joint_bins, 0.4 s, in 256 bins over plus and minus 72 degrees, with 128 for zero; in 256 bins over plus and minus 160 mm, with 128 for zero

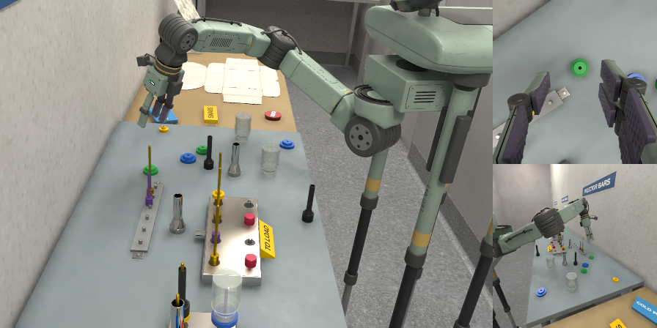R joints 60 112 -76 92 93 -99 -99, 777 -143 174, 23 -25 -94, -73 -68 0, 53. Torso joints 606. Base. Camera 883 1099 715, -25 -85 -47, -97 24 7

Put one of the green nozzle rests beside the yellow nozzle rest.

132 117 118 137 118 138 132 112 129 128 128 128
